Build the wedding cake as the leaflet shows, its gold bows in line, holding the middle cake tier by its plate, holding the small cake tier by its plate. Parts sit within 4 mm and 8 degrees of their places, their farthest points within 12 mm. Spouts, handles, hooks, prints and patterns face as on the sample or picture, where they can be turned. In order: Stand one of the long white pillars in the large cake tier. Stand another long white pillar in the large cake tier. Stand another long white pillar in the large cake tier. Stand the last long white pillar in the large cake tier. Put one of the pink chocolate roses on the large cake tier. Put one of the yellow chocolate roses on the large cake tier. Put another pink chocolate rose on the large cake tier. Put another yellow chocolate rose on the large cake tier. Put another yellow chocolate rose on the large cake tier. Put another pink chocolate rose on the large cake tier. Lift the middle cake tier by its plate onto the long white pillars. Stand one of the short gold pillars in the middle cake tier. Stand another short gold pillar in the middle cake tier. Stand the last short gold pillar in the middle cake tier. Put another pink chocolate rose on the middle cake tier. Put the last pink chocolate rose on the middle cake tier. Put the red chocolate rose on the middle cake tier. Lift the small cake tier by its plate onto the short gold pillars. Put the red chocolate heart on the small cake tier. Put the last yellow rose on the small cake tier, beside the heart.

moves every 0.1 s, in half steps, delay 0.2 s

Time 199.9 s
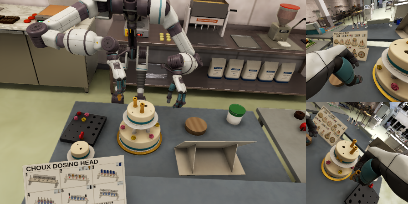C538 R469684522501600501535501406013t521541653i530573655m505575654e347635575 L544706527473594478439501579037t522471654i530413655m506413654e595701654

R577440460500490500500e570470453
R577444454499492499500e573470456
R578452452499492499500
R576482450499492499500
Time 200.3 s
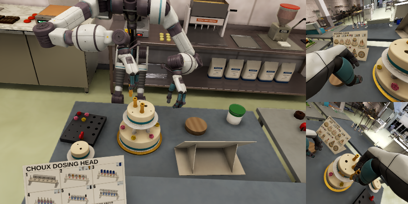C538 R484672516500600501541501409013t521541653i530573655m505575654e363629563 L544706527473594478439501579037t522471654i530413655m506413654e595701654

R573508453499492499500
R547534468499492499500
R519546485499494499500e516518499
R502534496e500512503
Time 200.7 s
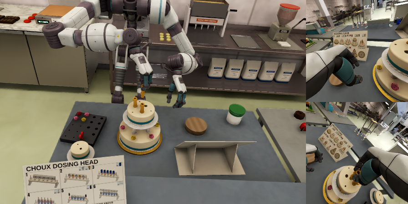C538 R503666505500600502547501412013t521541653i530573655m505575654e379626556 L544706527473594478439501579037t522471654i530413655m506413654e595701654

R497512500
hold
hold
R503516500
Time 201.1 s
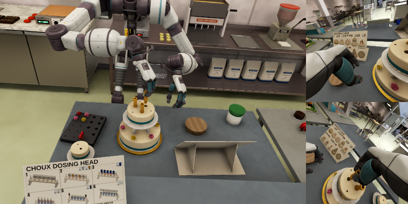C538 R505672503501600501549501413013t521541653i530573655m505575654e381629555 L544706527473594478439501580037t522471654i530413655m506413654e595701654

R506530500
R504532502
R500524500
R499520501
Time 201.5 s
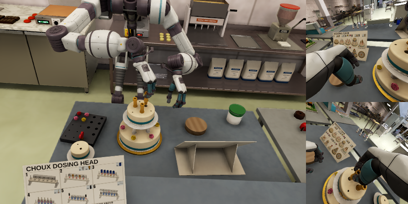C538 R506675503501600501549501413013t521541653i530573655m505575654e381631556 L544706527472593478439501580037t522471654i530413655m506413654e595701654

R497516500
R497512500
hold
hold
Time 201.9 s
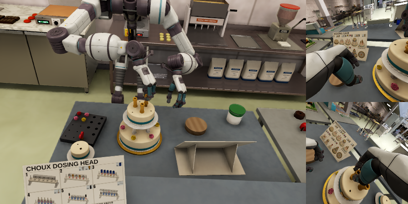C538 R506679503501600501549500413013t521540653i530573655m505575654e381633556 L544705527472593477439501580037t522471654i530413655m506413654e595701654

hold
R500504500t501508498i500494498m500498499
Rt500499500i500499500m500499500
R499502499i500501500m500501500
hold
